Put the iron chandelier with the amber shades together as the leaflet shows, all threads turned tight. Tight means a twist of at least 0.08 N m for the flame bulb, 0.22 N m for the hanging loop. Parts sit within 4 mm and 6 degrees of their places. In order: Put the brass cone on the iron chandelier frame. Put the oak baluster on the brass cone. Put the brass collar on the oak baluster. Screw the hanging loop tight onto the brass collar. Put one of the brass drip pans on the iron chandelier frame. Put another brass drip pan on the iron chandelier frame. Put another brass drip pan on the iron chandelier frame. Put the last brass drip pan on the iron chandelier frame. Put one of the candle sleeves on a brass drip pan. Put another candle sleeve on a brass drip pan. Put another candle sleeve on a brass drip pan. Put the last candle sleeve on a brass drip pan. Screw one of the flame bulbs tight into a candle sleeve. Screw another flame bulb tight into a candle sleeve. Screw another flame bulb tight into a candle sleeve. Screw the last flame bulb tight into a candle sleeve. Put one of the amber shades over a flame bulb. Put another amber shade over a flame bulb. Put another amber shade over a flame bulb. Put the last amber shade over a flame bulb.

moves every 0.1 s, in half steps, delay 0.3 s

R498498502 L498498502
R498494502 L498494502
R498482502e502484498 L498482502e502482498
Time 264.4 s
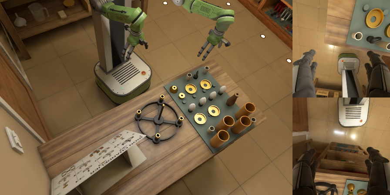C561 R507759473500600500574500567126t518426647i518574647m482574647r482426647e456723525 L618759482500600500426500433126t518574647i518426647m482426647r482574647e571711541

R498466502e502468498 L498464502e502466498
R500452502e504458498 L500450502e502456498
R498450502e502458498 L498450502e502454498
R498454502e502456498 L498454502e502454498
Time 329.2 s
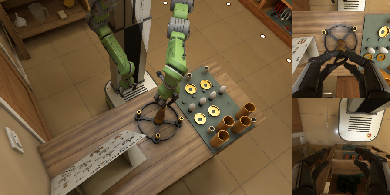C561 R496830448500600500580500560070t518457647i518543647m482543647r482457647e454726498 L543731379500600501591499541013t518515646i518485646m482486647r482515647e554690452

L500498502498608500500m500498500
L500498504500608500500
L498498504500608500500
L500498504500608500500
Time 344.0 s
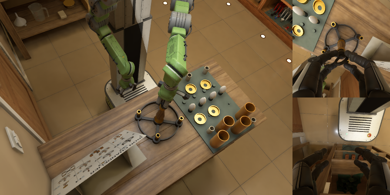C561 R496830448500600500580500560070t518457647i518543647m482543647r482457647e454726498 L543732379500600501442501418015t519516647i518485647m482483648r482515646e554683454

L500498504500602500500m500502499e500494504
L500498504500602500500e500504502
L500498502500596500500m500502499
L502498504500560500500
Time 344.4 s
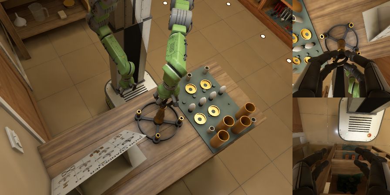C561 R496830448500600500580500560070t518457647i518543647m482543647r482457647e454726498 L543732379501600500402501481015t518516647i518485647m482484647r482515646e554679455

L502498504500514502500t500503500i500497500m500499499r500504500
L500498504500462502500t500510500i500491500m500492499r500509500
L500498502500420500500t500515500i500488500m500487500r500512500
L502498502500402498500t500510500m500489501
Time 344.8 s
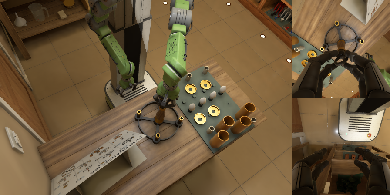C561 R496830449500600500580500560070t518457647i518543647m482543647r482457647e454726498 L542732379501600500406500535015t518516647i518485647m482485646r482515646e554678455

L502498504500398500500t500503500m500494501
L500500504498398500500
L500500504500398500500
L500498504500398500500
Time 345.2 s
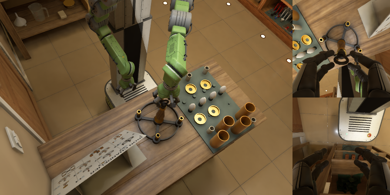C561 R496830449500600500580500560070t518457647i518543647m482543647r482457647e454727498 L543732379500600500401500488038t518529647i518475647m482474646r482525646e554681454

L502498502500398500500
L500500502500398500500
L500498502500400500500
L500498504500400500500
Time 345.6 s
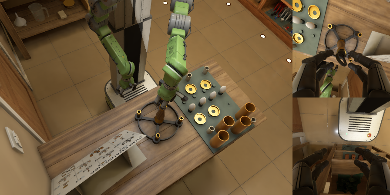C561 R496830449500600500580500560070t518457647i518543647m482543647r482457647e454726498 L542732379500600500445500417039t518528647i518473647m482473647r482527646e554685454

L500498504500398500500
L502498504500398500500
L502498502500400500500
L500498502500400500500
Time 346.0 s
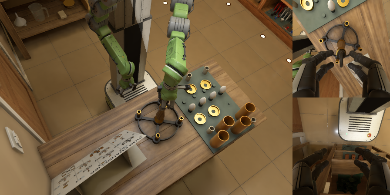C561 R496830448500600500580500560070t518457647i518543647m482543647r482457647e454726498 L542732379500600500517500401039t518528647i518473647m482473647r482527646e554689453

L500498502500398500500
L500500504500398500500e500502498
L502500504500406500500t500497500i500503500m500503500r500498500
L502498504500442500500t500491500i500508500m500509500r500492500
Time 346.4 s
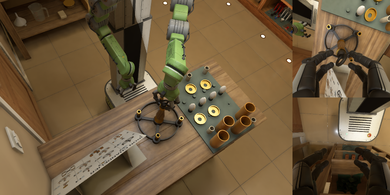C561 R496830448500600500580500560070t518457647i518543647m482543647r482457647e454726498 L542731379500600500580500440039t518528647i518473647m482473647r482527646e554692452

Lt500488500i500512500m500512500r500488500
L500496502t500495499i500506499m500506499r500494499
Lt500487495i500520493m500520493r500481493
Lt500498500i500503500m500503500r500497500
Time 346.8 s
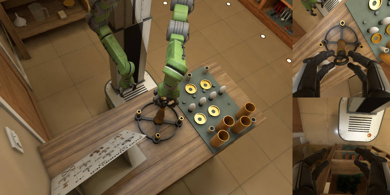C561 R496830448500600500580500560070t518457647i518543647m482543647r482457647e454726498 L543732379500600500600500491029t518522647i518477647m482477647r482523647e554693452

Lt500493498i500509497m500509497r500492497
L500498504500508500500t500503502i500494503m500494503r500505503
L502498504500542500500m500495502r500504502
L502500504500580500500r500505503
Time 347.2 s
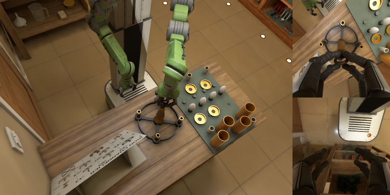C561 R496830448500600500580500560070t518457647i518543647m482543647r482457647e454726498 L542732379500600500600500490007t518513645i518490644m482490644r482511644e554693451

L500500504500598500500
Re500502500 L500500504500600500500t500501501e500480506
L500498504500600500500
L500498504500600500500m500498501
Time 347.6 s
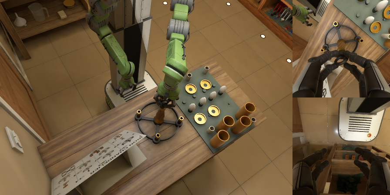C561 R496830448500600500580500560070t518457647i518543647m482543647r482457647e454726498 L543732379500600500588500452013t518514646i518486646m482486646r482515646e554692452

L500498502500600500500t500501500
L500498502500600502500m500498501
L500498504498602502500
L502498504498602500500t500501500m500499500
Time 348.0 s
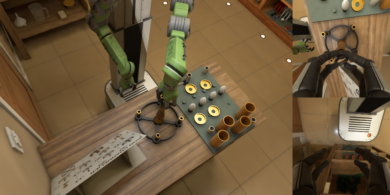C561 R496830449500600500580500560070t518457647i518543647m482543647r482457647e454726498 L542732379500600501532501405014t518515647i518485646m482486647r482515647e554688453

L500500502500600500500
L500498502500600500500
L500498504500600500500t500501501
L500498504500600500500
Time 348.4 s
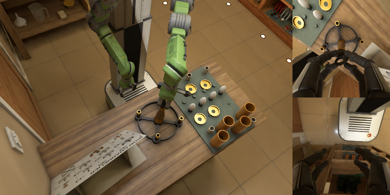C561 R496830448500600500580500560070t518457647i518543647m482543647r482457647e454726498 L543732379500600500458500409014t518515646i518485646m482485647r482515647e554685454

L500498504498600500500
L500500504498600500500e502496502
L502498504500600500500e500500500
L502498504500594500500
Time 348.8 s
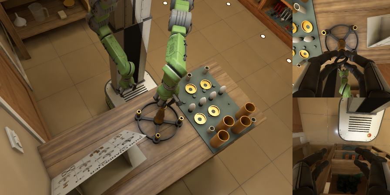C561 R496830448500600500580500560070t518457647i518543647m482543647r482457647e454726498 L542732379501600501407501462014t519515647i518485646m482484647r482515647e554680454

L502498502500560500500
L500500502500514500500t500503499i500497500m500498499r500502500
L500498504500460502500t500509499i500492500m500491499r500508500
L500498504500420502500t500515499i500488500m500485499r500512500
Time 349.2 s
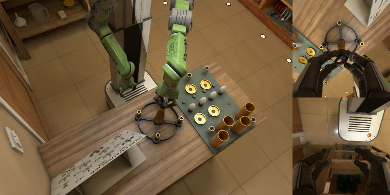C561 R496830448500600500580500560070t518457647i518543647m482543647r482457647e454726498 L543732379501600500405501530015t519516647i518485646m482484647r482515647e554679455

L502498502500402500500t500509500m500488500
L502498502500398500500m500495500
L500498504500398500500t500499500m500500501
L500498504500398500500
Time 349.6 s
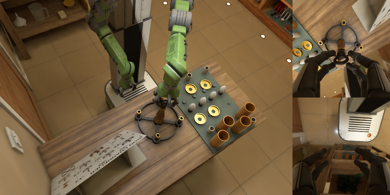C561 R496830449500600500580500560070t518457647i518543647m482543647r482457647e454726498 L542732379500600500400500504030t519524646i518479646m482477646r482521647e555680455

L500498504500398500500
L502500504500398500500
L500500504500400500500
L500498502500400500500
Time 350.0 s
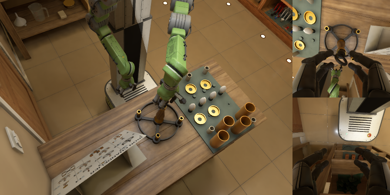C561 R496830448500600500580500560070t518457647i518543647m482543647r482457647e454726498 L542732379500600500432500427039t519528646i518473646m482472647r482527647e554684454

L500498502500398500500
L500498502500398500500
L502498504500400500500
L500498504500400500500
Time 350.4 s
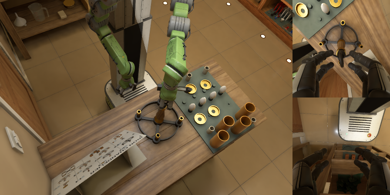C561 R496830448500600500580500560070t518457647i518543647m482543647r482457647e454726498 L542732379500600500501500400039t519528646i518473646m482472647r482527647e554688453

L500500504500398500500
L500498502500398500500
L502498502500398500500e500504496
L502498504500406500500t500498500i500502500m500503500r500497500
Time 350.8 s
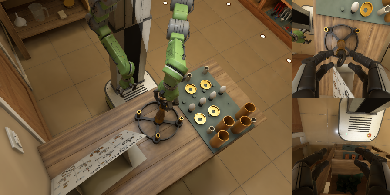C561 R496830448500600500580500560070t518457647i518543647m482543647r482457647e454726498 L542732379500600500569500428039t519528646i518473646m482472647r482527647e554692452

L502500504500442500500t500492500i500508500m500509500r500491500
Lt500489500i500511500m500512500r500488500
Lt500498500i500504500m500505499r500496499
L500498504t500489496i500517494m500518493r500483493
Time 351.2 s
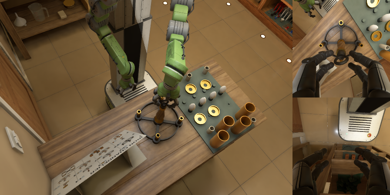C561 R496830448500600500580500560070t518457647i518543647m482543647r482457647e454726498 L543732379500600500599500490037t519526646i518474646m482474647r482526647e554693452

Lt500497500i500503500m500503500r500497500
Lt500493498i500510497m500510497r500490497
Lt500486494i500519491m500519491r500481491
L500498502500502500500t500501502i500497502m500496502r500504502
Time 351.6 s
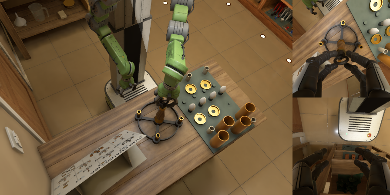C561 R496830448500600500580500560070t518457647i518543647m482543647r482457647e454726498 L543732379500600500600500493013t519516645i518487644m482488644r482512644e554694451

L500498502500534500500
L500498504500576500500
L502498504500602500500
Re500502500 L502498504500610500500t500501500e502478506
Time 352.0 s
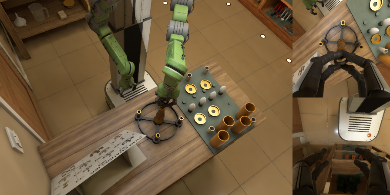C561 R496830448500600500580500560070t518457647i518543647m482543647r482457647e454726498 L542732379500600500599500489002t519511645i518493643m482492644r482508644e554694451

L502500504500610500500
L500498504500610500500m500498500
L500498504500608500500
L500498502500608500500
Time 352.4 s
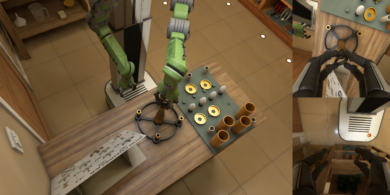C561 R496830449500600500580500560070t518457647i518543647m482543647r482457647e454726498 L543732379500600500573500431014t519515647i518485647m482486646r482515647e554690452

L500498502500610502500
L500498504498610502500t499500500m500498501
L502500504498610500500
L500500504500610500500
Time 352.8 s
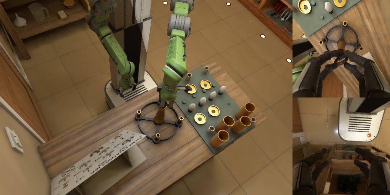C561 R496830449500600500580500560070t518457647i518543647m482543647r482457647e454726498 L542732379500600501490501401014t519515647i518485647m482485646r482515647e554686453

L500498504500610500500
L500498504500608500500
L500498504500610500500m500501500
L500498502498608500500e500492502
